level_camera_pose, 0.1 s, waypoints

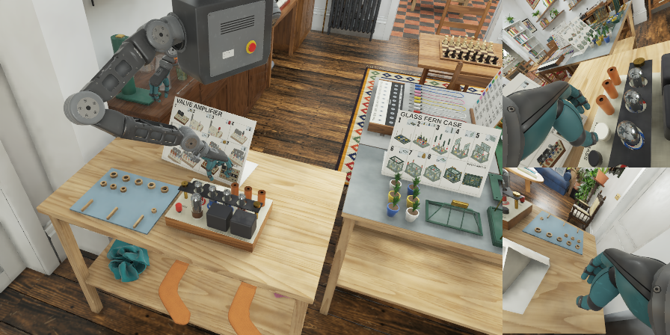R -398 882 1585, 0 100 0, -63 1 -78, 34, tips 15 22 125, 24 72 126, 7 71 126, -10 40 66. L -98 965 1121, 3 100 -1, -91 2 -41, 48, tips 15 -15 124, 24 -78 126, 6 -78 126, -10 -41 66. Base. Camera 1936, 2 63 77, 100 -3 0
R400721646500600500437501422034t500500500i500500500m500500500r500500500 L476741530503600499409502459048t500500500i500500500m500500500r500500500 B500500500

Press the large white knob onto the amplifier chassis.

R400721646501600501438501422034t500499500r500500499 L475733530502600499409502459049
